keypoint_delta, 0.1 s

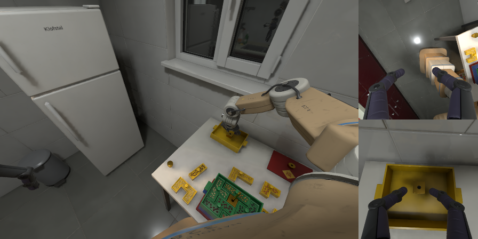R 331 608 543, 35 85 40, 75 0 -66, 47, tips 0 -32 146, 0 31 147. L -379 314 93, 0 100 0, 90 0 43, 59, tips 0 38 146, 0 -38 146. Base. Head -26 43. Camera 1480, 0 68 73, 100 0 0

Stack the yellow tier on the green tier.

R502510500497500504504500498t500500500i500500500 L500500500504500503496500499t500500500i500500500 B500500500
